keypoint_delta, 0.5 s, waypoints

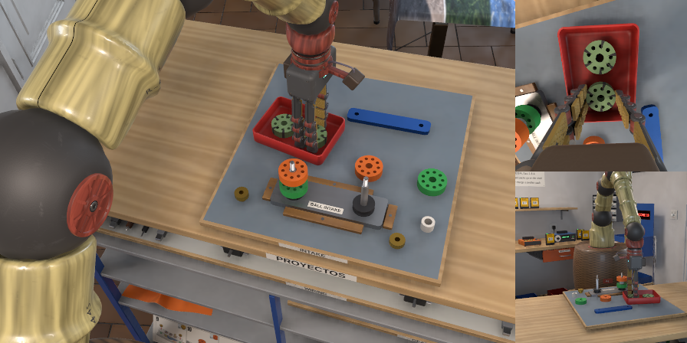R 30 819 750, 0 100 0, 52 0 86, 47. Camera 868, -7 78 62, 100 9 0

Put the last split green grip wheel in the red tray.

R500502499494501493505500510
